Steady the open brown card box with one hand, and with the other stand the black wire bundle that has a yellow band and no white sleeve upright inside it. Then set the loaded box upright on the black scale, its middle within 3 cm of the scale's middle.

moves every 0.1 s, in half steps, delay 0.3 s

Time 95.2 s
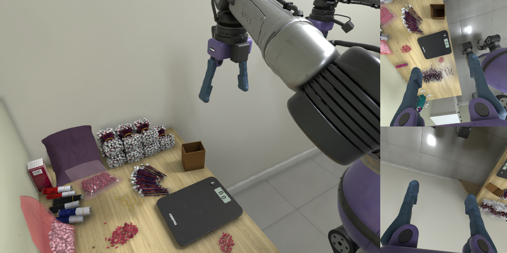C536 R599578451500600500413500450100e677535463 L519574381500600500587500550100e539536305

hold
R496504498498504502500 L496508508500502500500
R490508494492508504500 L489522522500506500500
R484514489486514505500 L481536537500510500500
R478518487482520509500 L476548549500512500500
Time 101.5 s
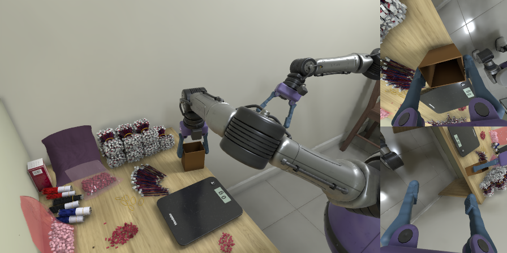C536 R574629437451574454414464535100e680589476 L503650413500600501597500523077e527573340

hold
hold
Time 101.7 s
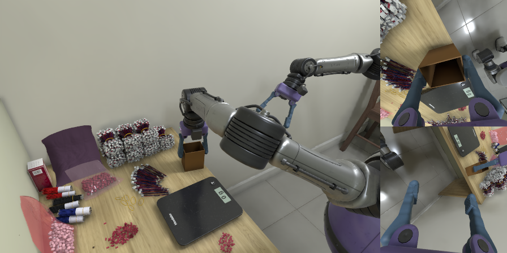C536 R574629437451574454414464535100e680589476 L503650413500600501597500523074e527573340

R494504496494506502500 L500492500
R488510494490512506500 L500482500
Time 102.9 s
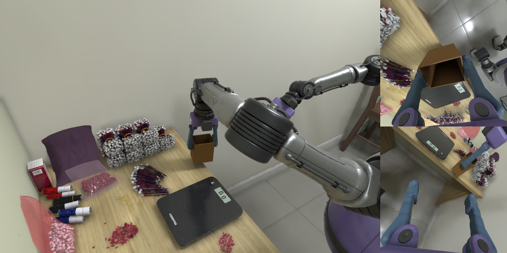C536 R563638431426551456436469570100e680596478 L512643416500600500598500520074e529569340

R472520487478526511500 L538500507
R472520487476526511500 L538500507
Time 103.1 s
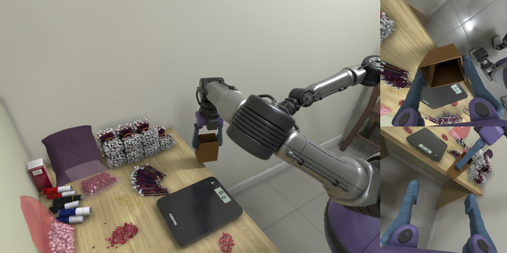C536 R560640429421544459444473578100e679597477 L516643418500600500598500518074e530568341

R472520487478526511500e455484466 L538500505
R470522489477526513500e453504468 L538500507
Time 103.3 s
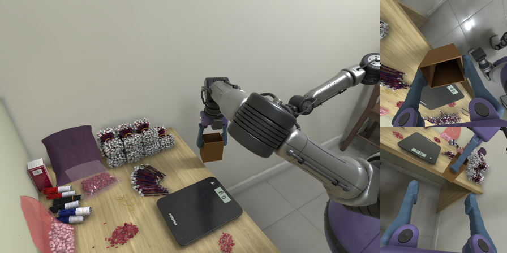C536 R557643428415538463453478585100e675594475 L520643418500600500598500518074e530567342

R460522488478526511500e447516466 L534500507
R449520484480524511500e445530466 L530500505e496504504
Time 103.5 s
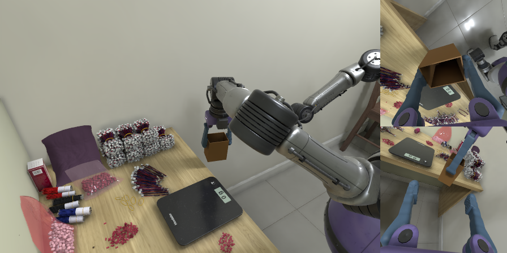C536 R554645426411531468462485591100e670589471 L524644419500600500598500518074e531566342

R437514484486516507500e451550472 L524500503e494510502
R433510483492510504500e461560478 L516502503e498504502
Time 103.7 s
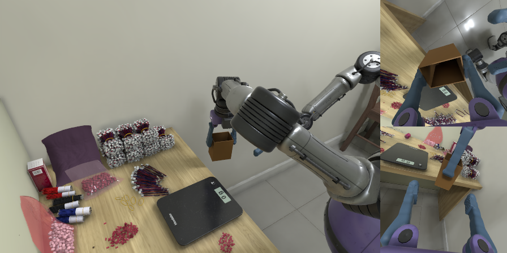C536 R551647425406524474472492596100e665590467 L529644420500600500598500518074e532565343

R442502488496504502500e473552483 L510500502e500500502
R458500492e481532485
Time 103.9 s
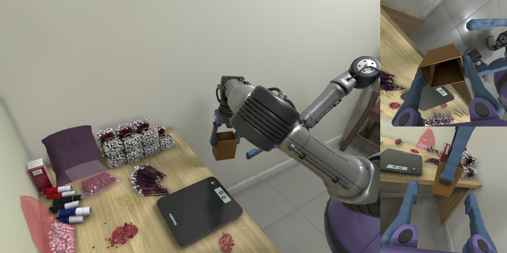C536 R545650423404519481480498598100e659593463 L532643420500600500598500518074e531565344

R478500497e488512490
Re498504498
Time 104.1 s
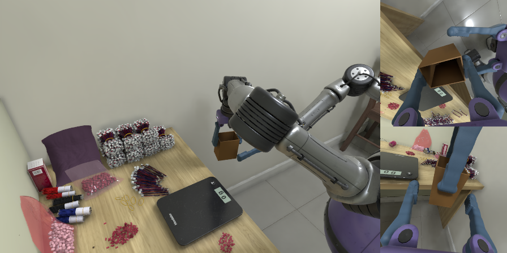C536 R537650421403518483483500598100e655600461 L533644421500600500598500518074e531566344

R500498500
R500500500500502500482
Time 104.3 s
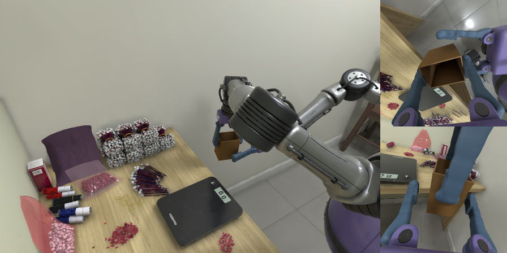C536 R533650421403517483483500598100e652604459 L533644421500600500598500518074e531566344

hold
R500500500500500500500
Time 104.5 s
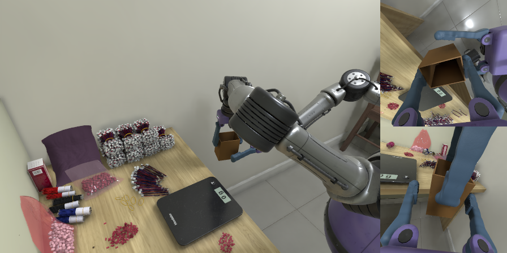C536 R533650421403517483482500598100e652604459 L533644421501600500598500518074e531566344

hold
hold
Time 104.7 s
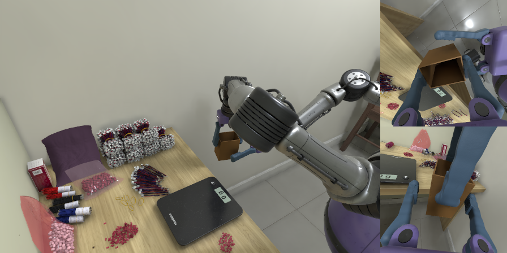C536 R533650420403517483483500599100e652604459 L533644421501600500598499518074e531566344

hold
R500500500500500500475
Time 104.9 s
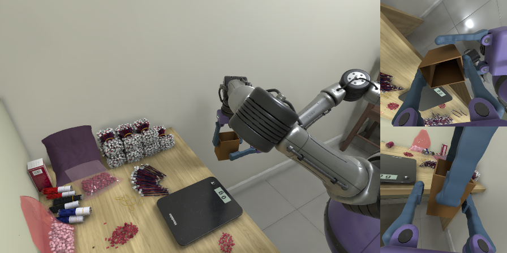C536 R533650421403517483483500599082e652604459 L533644421501600500598499518074e531566344

hold
hold
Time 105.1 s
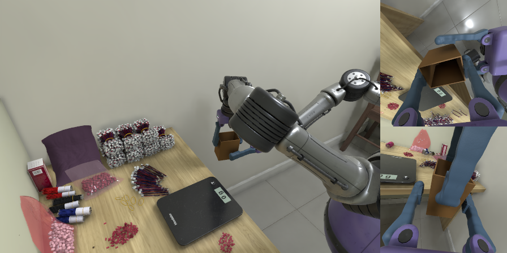C536 R533650421403517483483500599082e652604459 L533644421501600500598499518074e531566344

hold
R500500500500500500492
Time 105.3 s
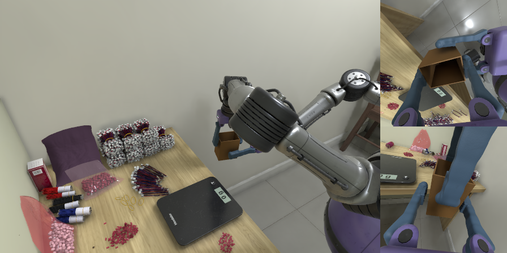C536 R533650421403517483483500599058e652604459 L533644421501600500598499518074e531566344

hold
hold
